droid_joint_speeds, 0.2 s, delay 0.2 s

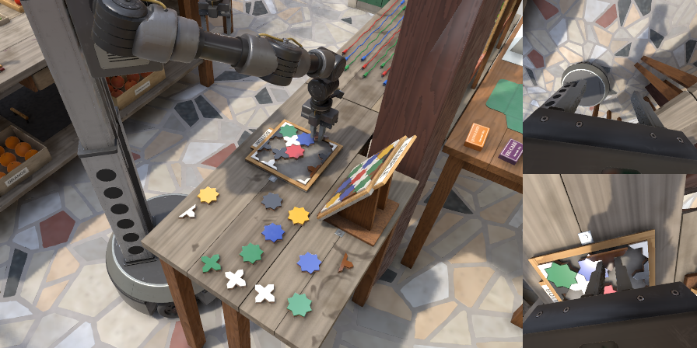R joints 66 -1 -104 36 -63 -4 -94, 584 -106 846, 0 0 -100, 69 -72 0, 18. L joints 79 64 -111 131 -69 -23 46, 319 379 984, 0 0 -100, 95 -30 0, 80. Torso joints 913. Base. Camera 192 -1136 1879, 13 65 -75, 98 -19 0

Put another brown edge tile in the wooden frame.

[-0.03, -0.04, -0.05, -0.13, 0.04, 0.06, -0.08, 0.92, 0.00, 0.00, 0.00, 0.00, 0.00, 0.00, 0.00, 0.28, 0.000, 0.000, 0.000, 0.00]
